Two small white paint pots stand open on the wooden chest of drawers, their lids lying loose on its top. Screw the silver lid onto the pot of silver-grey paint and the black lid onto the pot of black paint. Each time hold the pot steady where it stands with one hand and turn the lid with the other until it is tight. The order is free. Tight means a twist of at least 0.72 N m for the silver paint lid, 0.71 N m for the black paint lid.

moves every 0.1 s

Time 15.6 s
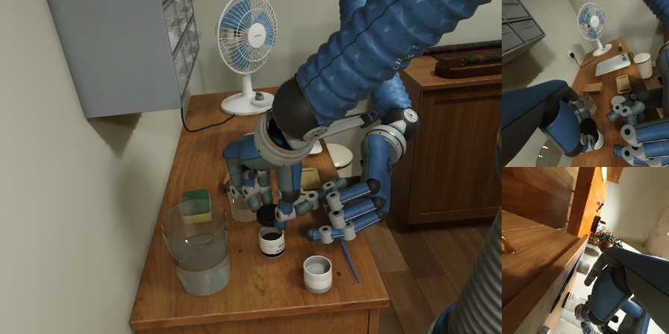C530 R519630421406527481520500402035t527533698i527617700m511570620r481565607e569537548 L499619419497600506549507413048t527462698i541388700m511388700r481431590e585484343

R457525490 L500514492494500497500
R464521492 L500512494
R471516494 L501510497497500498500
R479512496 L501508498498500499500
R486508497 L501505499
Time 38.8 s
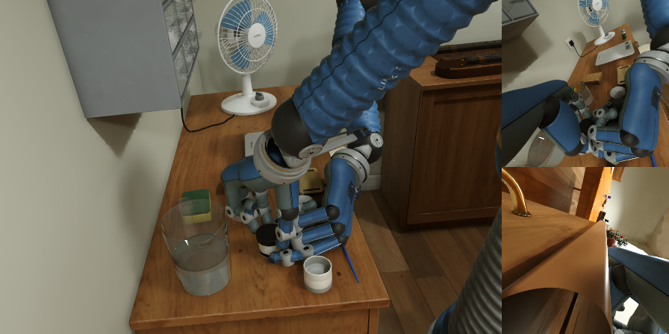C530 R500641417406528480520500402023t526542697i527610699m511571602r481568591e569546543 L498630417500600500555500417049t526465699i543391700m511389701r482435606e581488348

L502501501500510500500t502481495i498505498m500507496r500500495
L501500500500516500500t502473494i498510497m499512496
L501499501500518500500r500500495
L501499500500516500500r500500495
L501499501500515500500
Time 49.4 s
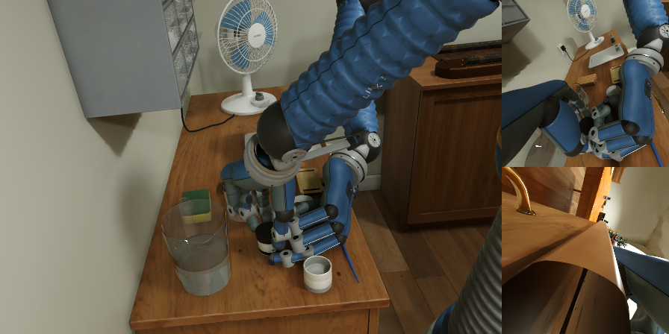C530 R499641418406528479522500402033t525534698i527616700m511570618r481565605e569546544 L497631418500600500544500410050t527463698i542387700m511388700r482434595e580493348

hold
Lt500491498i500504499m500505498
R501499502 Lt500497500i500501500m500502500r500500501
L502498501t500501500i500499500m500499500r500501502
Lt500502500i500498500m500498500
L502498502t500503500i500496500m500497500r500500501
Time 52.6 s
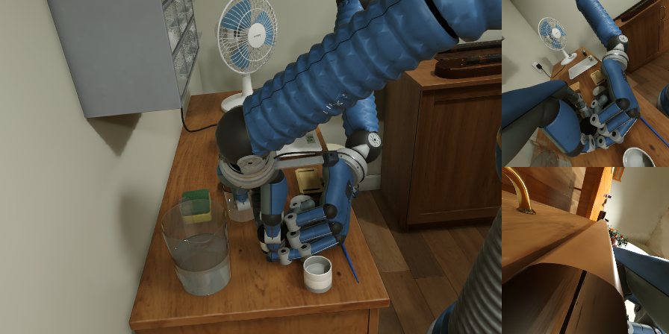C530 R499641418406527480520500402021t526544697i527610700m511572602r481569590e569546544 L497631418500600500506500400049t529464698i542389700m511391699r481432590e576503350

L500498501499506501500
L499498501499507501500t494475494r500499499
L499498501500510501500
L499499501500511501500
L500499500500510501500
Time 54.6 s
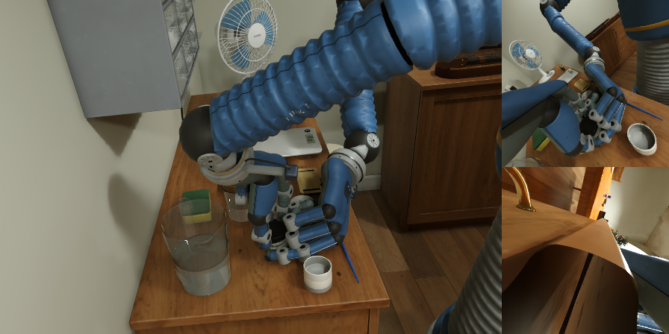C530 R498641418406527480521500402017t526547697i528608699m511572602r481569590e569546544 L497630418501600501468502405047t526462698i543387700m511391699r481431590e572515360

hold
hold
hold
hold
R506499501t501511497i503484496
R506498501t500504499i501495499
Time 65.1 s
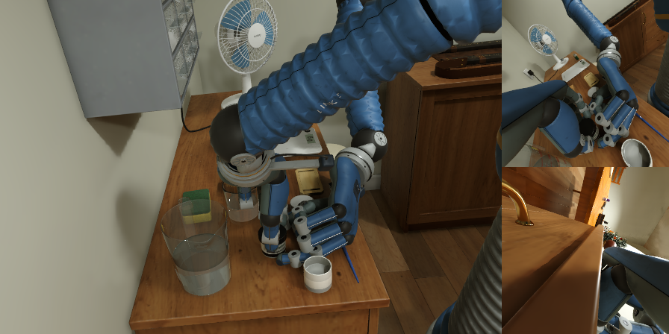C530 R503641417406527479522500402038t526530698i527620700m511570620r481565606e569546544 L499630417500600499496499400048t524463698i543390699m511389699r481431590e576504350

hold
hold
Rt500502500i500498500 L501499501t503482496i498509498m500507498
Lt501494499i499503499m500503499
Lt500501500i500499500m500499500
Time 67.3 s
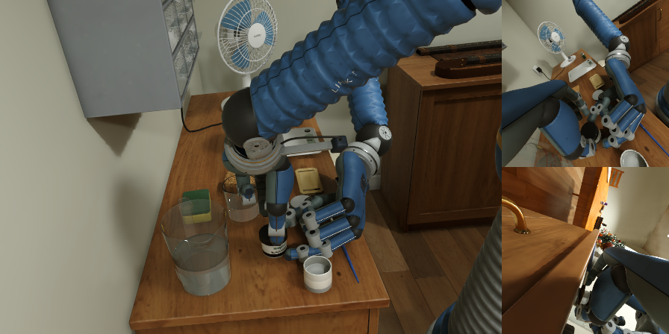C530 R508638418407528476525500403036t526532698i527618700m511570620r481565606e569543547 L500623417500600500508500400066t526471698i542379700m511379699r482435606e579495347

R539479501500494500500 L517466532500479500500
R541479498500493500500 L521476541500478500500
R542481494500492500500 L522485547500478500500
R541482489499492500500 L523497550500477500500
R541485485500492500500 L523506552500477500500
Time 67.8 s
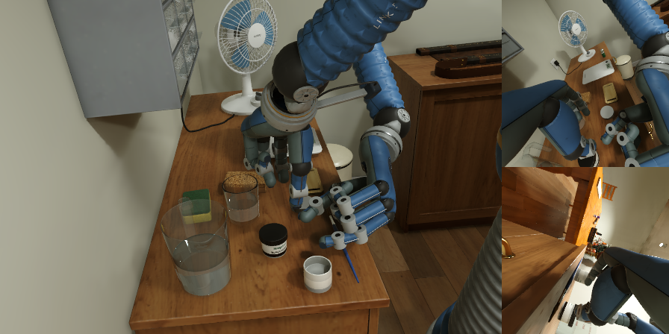C530 R524630416410528468534500406036t526532698i527618700m511570620r481565606e569537551 L508615433500600499538500408066t526471698i542379700m511379699r482435606e584477354

R539487480500492500500 L522516550500477500500
R537490475500492501500 L521524547500478500500
R530494472 L517529539501480500500
R522499471 L514530530501483500500
R511503475 L510529519501488501500
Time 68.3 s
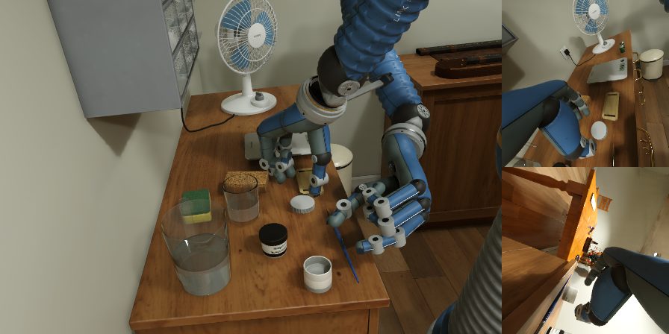C530 R537628406413527460542500409036t526532698i527618700m511570620r481565606e568537544 L516624450500600499565499424066t526471698i542379700m511379699r482435606e583473372

R502505480 L506525512
R497505487 L504520507
R495504492 L503515504500500500500
L502508502
hold
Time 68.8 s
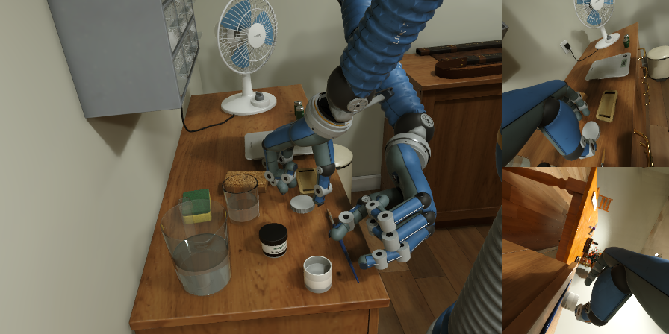C530 R536630400413527460542500409036t526532698i527618700m511570620r481565606e567539539 L518632453500600500569500428066t526471698i542379700m511379699r482435606e580479375

R501499500
hold
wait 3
R501499499
L501499500
hold
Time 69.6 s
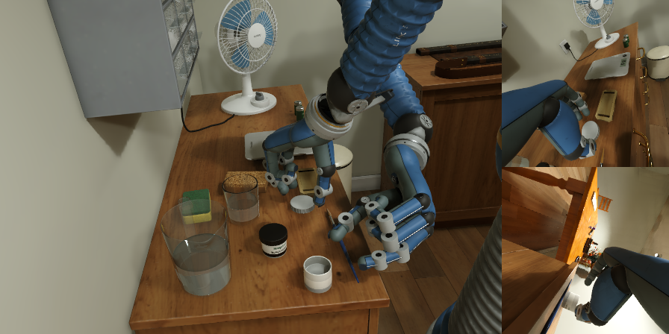C530 R536630400413527459542500409036t526532698i527618700m511570620r481565606e567539539 L518633453500600500569500428066t526471698i542379700m511379699r482435606e580479375

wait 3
L501499500
L500502499t500496500i500502500m500501500r500500499
L500504499t500497500i500503500m500502500r500500501
L500506499i500502500m500501500r499500500
L500506500t501493500i500504500m500503500r500500497
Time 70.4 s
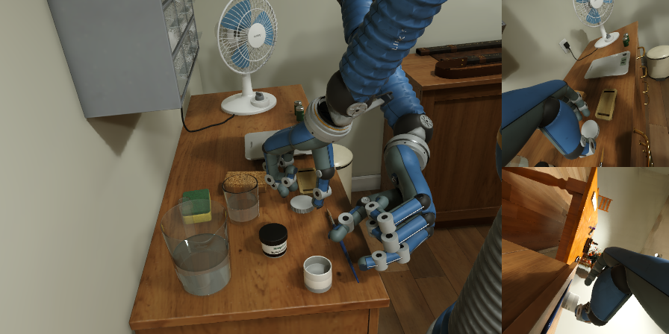C530 R536630399413527460542500409036t526532698i527618700m511570620r481565606e567539539 L517634452500600500569500427062t526468698i542382700m511381699r482435607e579481375

L500506500t500499500i500501500m500500501r500500499
L501506500t500495500i500503500m500503500r500500498
L501506500t499502500i500499500m500501500r500500502
L501506500i500499500r500500502
L501506500i500499500
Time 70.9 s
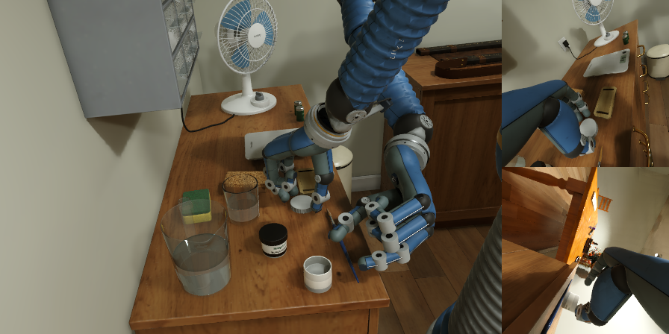C530 R536630399413527460542500409036t526532698i527618700m511570620r481565606e567539539 L517637452500600500569500427057t526466698i542383700m511383699r482435606e578483374

L501506500t500501500
L502504501
L501498500
L502498500
hold
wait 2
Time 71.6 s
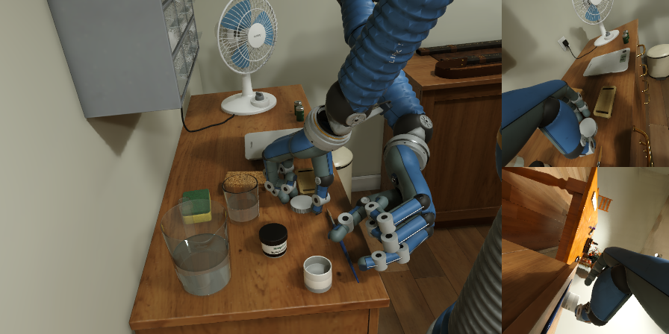C530 R536630399413527459542500409036t526532698i527618700m511570620r481565606e567540539 L517638452500600500569500428058t526467698i542383700m511383699r482435606e578484374

hold
L501499500t500498500i500502500m500502500
L501500500t500490500i500511500m500510500
Lt500489500i500512500m500511500
Lt500495500i500507500m500511500
Lt501497499i499501499m500499499r500500499
L502500500t501491498i499502499m500500499r500500495
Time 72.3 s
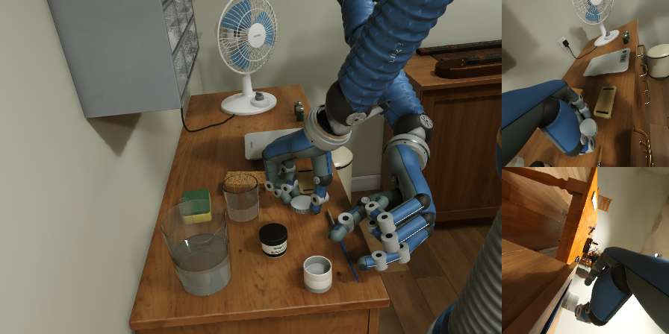C530 R536630399413527460542500409036t526532698i527618700m511570620r481565606e567539539 L517638452500600500569500428049t526465698i542389700m511390700r482435606e578484374

L502498500t502486497i499504498m500501498
L502494500r500500495
L502487499t501486498i499507499m500506499r500500495
L501480497500501500500t501487498i499508499
L501470490t501488498m500506498r500499496
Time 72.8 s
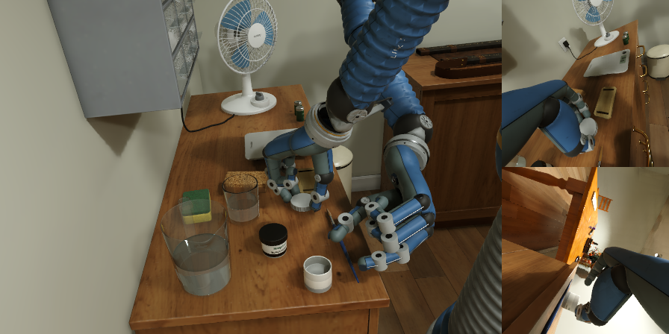C530 R536630399413527459542500409036t526532698i527618700m511570620r481565606e567540539 L517637452500600500569500427048t526462698i542388700m511389700r482435599e579482374

L501464482r500499496
L503460470500501500500
L503460461r500499496
L503464452500502499500
L504469447r500498497
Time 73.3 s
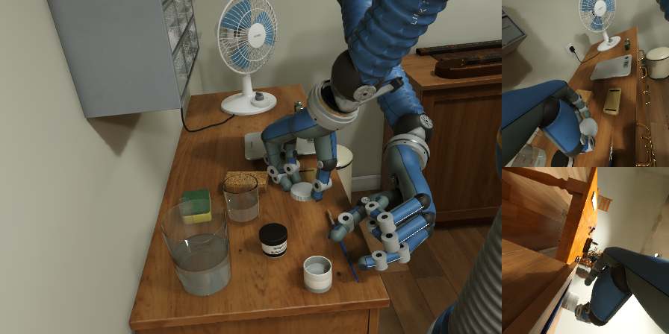C530 R536630400413527459542500409036t526532698i527618700m511570620r481565606e567540539 L517623443499600500568501427047t526462698i542388700m511389699r482434593e586471363

L504475443
L504480442499501499500r500498498
L504485445499501499500
L504491451
L503494461
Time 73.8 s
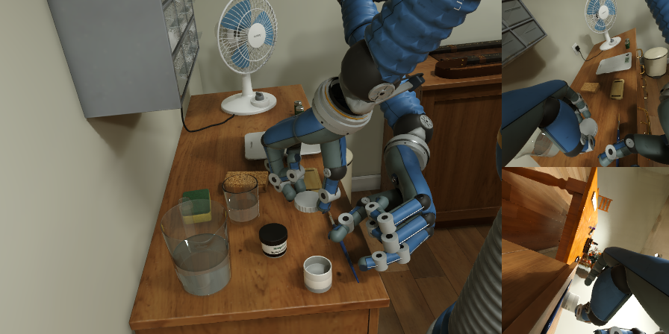C530 R536630399413527459542500409036t526532698i527618700m511570620r481565606e567540539 L518614419499600500566501425047t526462698i542388700m511389699r482431590e594466345

L502497471499501499500
L502498482
hold
hold
hold
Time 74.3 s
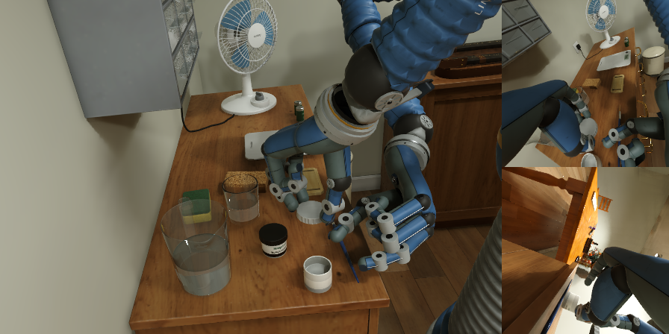C530 R536630399413527459542500409036t526532698i527618700m511570620r481565606e567540539 L518613411500600500566500424047t526462698i542388700m511389699r482431590e596467339

hold
R496502498 L501502494
R490506495 L502506485
R482512492 L502511473
R476516489 L503515464
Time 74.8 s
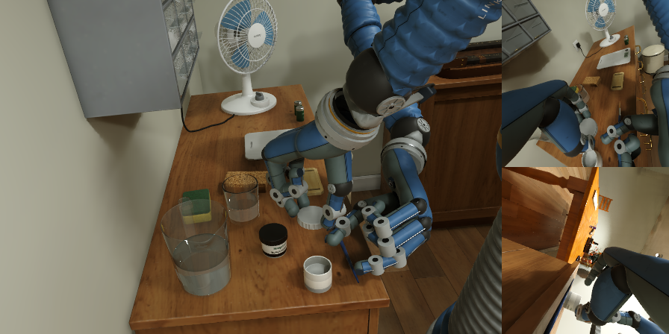C530 R533632398413527460542500409036t526532698i527618700m511570620r481565606e567541538 L518615407500600499565499424047t526462698i542388700m511389699r482431590e596468337

R474517488 L503517461
R475517488 L503518463
R478514490 L503517471
R482511493 L502516479
R487507495 L502514487
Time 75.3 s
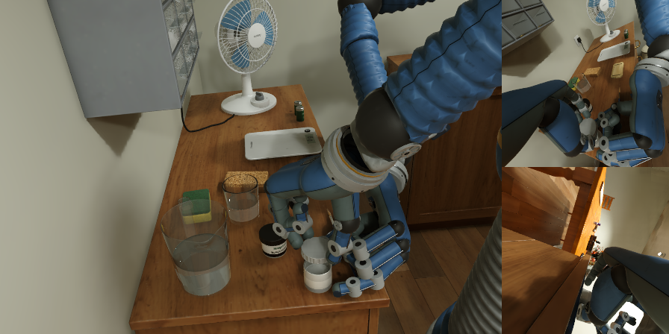C530 R523639393413527460542500409036t526532698i527618700m511570620r481565606e568548534 L518622393500600500565500424047t526462698i542388700m511389699r482431590e598476325

R491504498 L501511493
R496502499
hold
hold
Ri500499500
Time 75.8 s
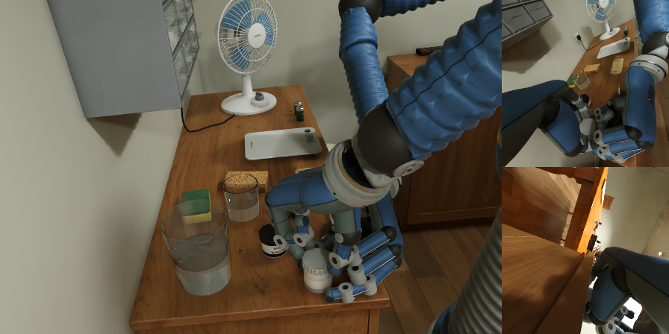C530 R520641393413527459542500409036t526532698i527618700m511570620r481565606e568549533 L518626391500600500566500425047t526462698i542388700m511389699r482431590e598478323

Rt501500500
Ri499498500
hold
hold
L501498502
hold
Ri500498500
Rt502500500 L501498502
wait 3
L501499501
L501500501
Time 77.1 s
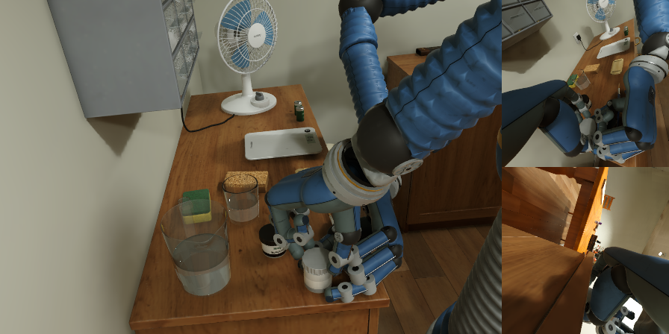C530 R520641393413527460542500409035t526532698i526617700m511570620r481565606e568549533 L518626391500600500566500425047t526462698i542388700m511389699r482431590e597478324

L501502501
L501503501
L501503501
Rt502501500 L501503501
L501503501
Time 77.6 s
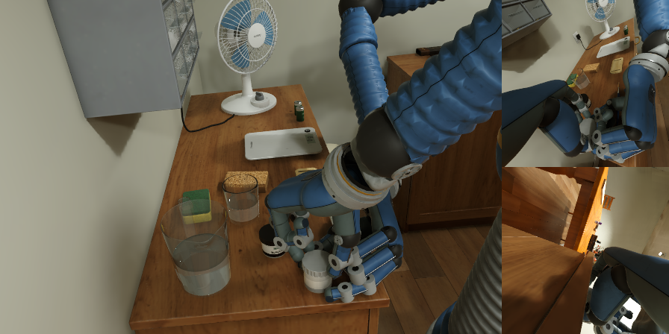C530 R520641393413527460542500409035t526532698i526617700m511570620r481565606e568549533 L518627391500600500566500424047t526462698i542388700m511389699r482431590e597479324

L501504501
L501504501m499504499
L501503501
Ri500499500
R501498501 L501498501
hold
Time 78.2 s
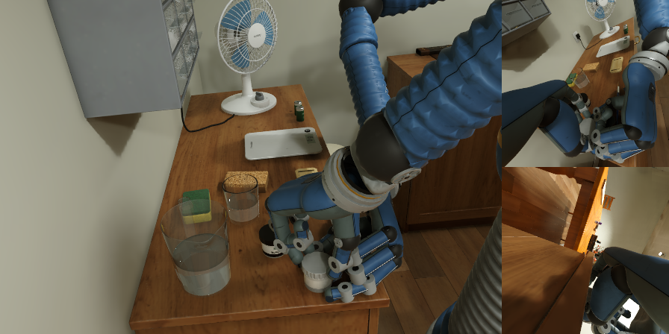C530 R520641393413527460542500409035t526532698i527617700m511570620r481565606e568549533 L518628392500600499566500424048t526462698i542388700m510389699r482431590e596481324

hold
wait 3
Rt500509500i501492500 L501499500
R502497502t500513500i501488500
Rt500513500i501488500
Rt500501500i500499500
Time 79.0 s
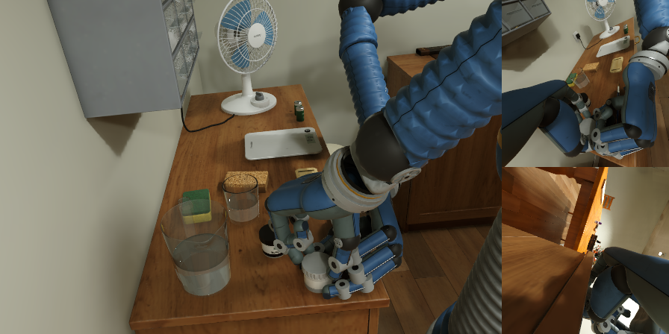C530 R520641393413527460542500409025t526539698i527610700m511570620r481565606e568549533 L518628391500600499566499425047t526462698i542388700m510389699r482431590e596480324

Rt501507498i501492498m500500498r500500498
Rt501515496i502485496m500499495r500500495 L501499502500503500500
Rt501514497i502487497 L501499502500517500500
Rt501515496i502486496m500499495r500500495 L501499502500533500500
Rt501517496i502483496m500500495r500500495 L501499501500546501500
R501498500t501520495i502481495m500500495 L501499499501552501500
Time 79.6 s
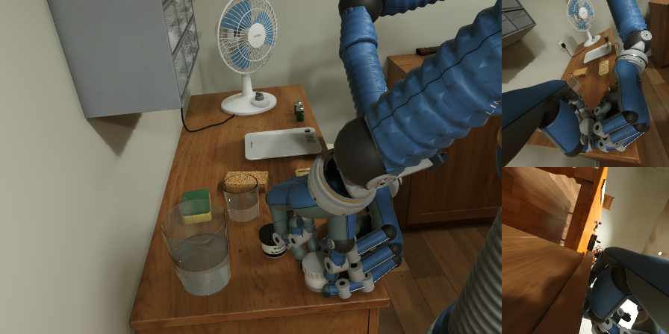C530 R520641393413527460542500409023t527540698i528608699m511569613r481565599e568549534 L518628392500600499542499409047t526462698i542388700m510389699r482431590e595487321

Rt501523495i503480495m500500495r500501496 L501499499501554500500
Rm500500495r500501496 L501499499501551500500
R501498501m500500495r500501496 L501499500501537500500
Rm500500495r500501496
hold
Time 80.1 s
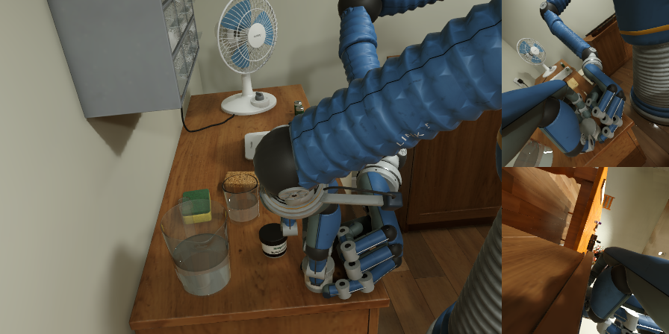C530 R520641393413527460542500409022t526541698i528609700m511569605r481566593e568549533 L517628391499600501482500402047t526462698i542388700m510389699r482431590e588502324

Rm500502497r500502497
R501498501 L501499501
R501498501 L501499501
hold
hold
R501497502
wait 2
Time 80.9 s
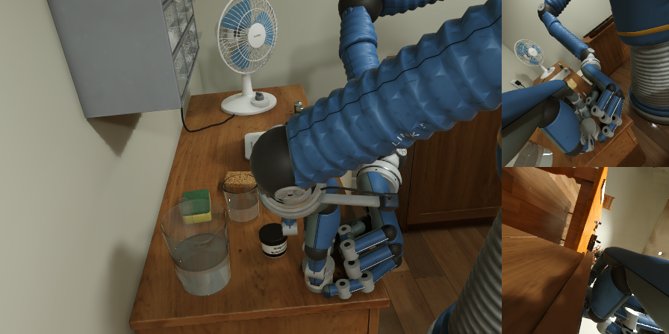C530 R520640393413527460542500409023t526541698i528609700m511571602r481568590e568549534 L518628391500600500481500402047t526462698i542388700m510389699r482431590e588502324

hold
L501500501t501490499i499506499m500503500
L502501501t500497500i500502500m500501500
Lt500501500i500499500m500499500
L502501501499498500500t500502500i500498500m500498500
L501500501499483500500t500503500i500497500m500497500
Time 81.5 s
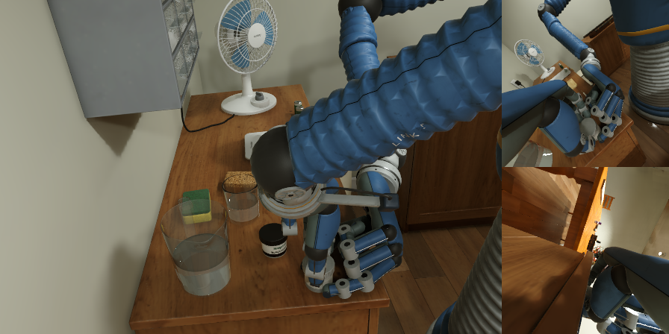C530 R520640393413527460542500409023t527541698i528609700m511571602r481568590e568549534 L518629392499600500482500402051t526464698i542387700m510388699r482431590e588502324

L501499501499465500500t500504500i500496500m500496500e514481488
L502498501500450500500t500504500i500496500m500496500r500503507
R502498501 L502496501501443501500r500502508
L502496502501442501500t500501500i500500499r500501510
L501496501501445501500r500501509
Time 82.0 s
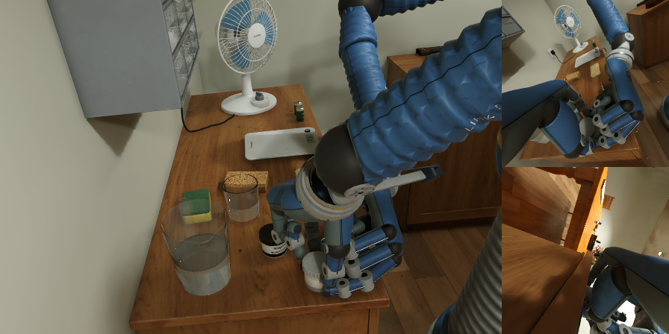C530 R520640393413527460542500409023t526541698i528609700m511571602r481568590e568549534 L518629392501600499542499409060t526468698i542383700m510383700r482433598e595488320

L501496500500460501500m501500500r500502507
Lr500502505
R501498501
L501498500
R501498501 Lr500500501
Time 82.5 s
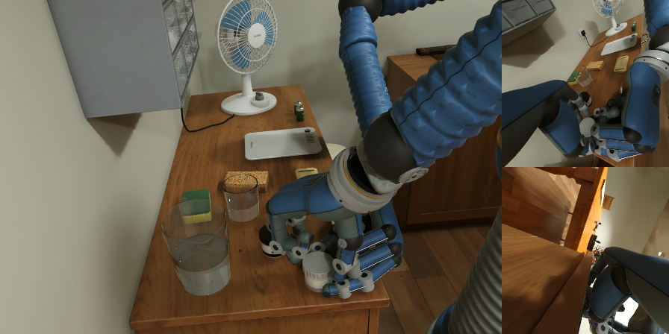C530 R520640393413527459542500409023t526541698i528609700m511571602r481568590e568549534 L518629391500600500571500429059t526468698i542383699m511383700r482436606e596480324

Rt503521494i503479494m500501499r500501500
L501499502500500500500t500491500i500507501m500509500
L501501501t500487500i500511501m500512500
L501502501t500488500i500511500m500512500
Lt501497499i499502499m500501499
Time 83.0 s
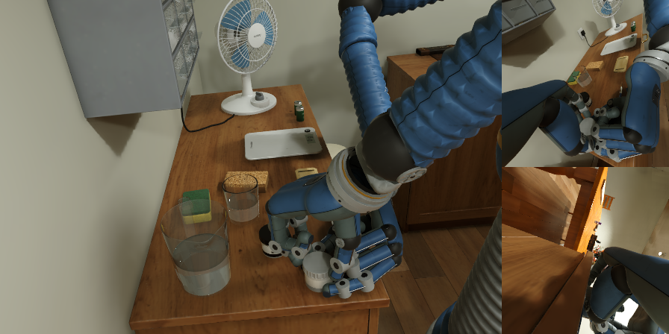C530 R520640393413527460542500409023t527541697i528609699m511572601r481569590e568549534 L518629392500600500571500429049t526464699i542388701m512390701r482436607e596480324

L502502501500510500500t501489497i499503498m499502498r500499496
L502502501500527500500t502482496i499506498m499505497r500500495
L501501501500544500500t502481496i499509498m499507497r500500495e492546481
L501501499500554500500m500507498r500500495
L501501499500557500500r500500495
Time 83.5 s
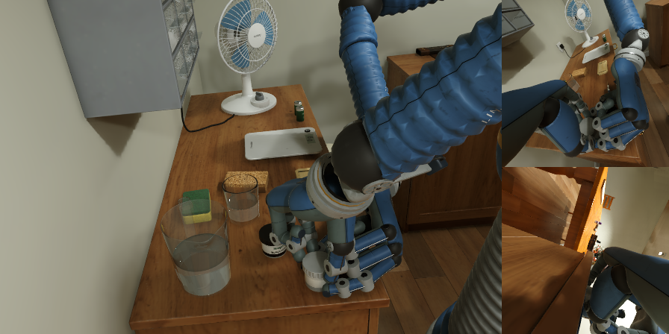C530 R520640393413527460542500409024t528541697i528609699m511572601r481569590e568549534 L518630392500600499539499408049t527463698i542387700m511390699r482435601e595489320

L502500499501558500500r500499495
L502500499501548500500t500483496r500499496
Rt501521496 L502500499500531500500r500499496
Lr500499496
L503500500
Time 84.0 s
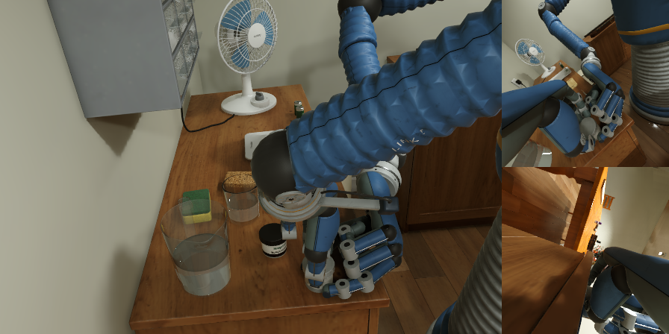C530 R520640393413527460542500409023t527541698i528609699m511572601r481569590e568548533 L517630392500600501481501402048t526462698i542387700m511389699r482434593e588503324

Lr500498497
hold
Lt501487498i499507499m500505499
L501499500t500496500i500502500m500502500r500501501
L501497500t500501500i500499500m500499500
Lt500502500i500498500m500498500
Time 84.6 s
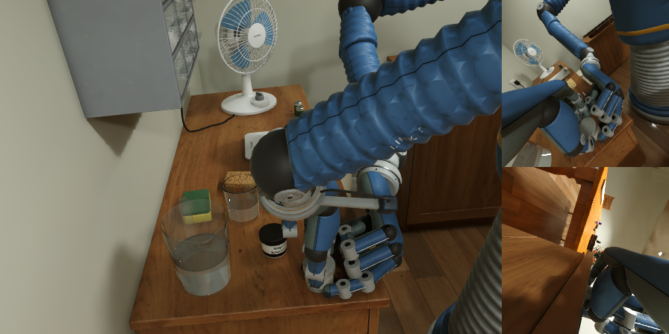C530 R520640393413527460542500409023t527542698i528610699m511572601r481569590e568549534 L518629392500600500481500402051t526464698i542386700m511388700r482433591e587503324

L501497500500497500500t500503500i500497500m500497500
L502497501500482500500t500504500i500497500m500497500
L502497501500464500500t500503500m500497500
L502497501500450500500
L502496501500444501500
